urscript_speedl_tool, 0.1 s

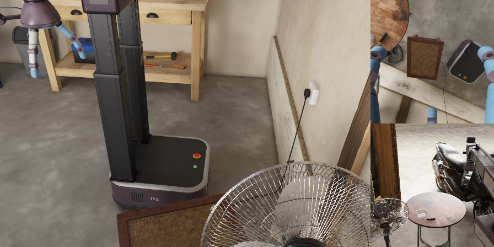R -354 342 795, 0 100 0, 13 0 99, 142, tips 0 -82 147, 71 41 147, -71 41 147. Camera 1531, 0 57 82, 100 0 0

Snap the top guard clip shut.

speedl(in_tool([0.000, 0.000, 0.000, 0.00, 0.00, 0.00]), a=5)
rq_move(0)
set_thumb([0.000, 0.040, 0.015])
set_index([-0.015, -0.010, 0.010])
set_middle([0.015, -0.010, 0.010])
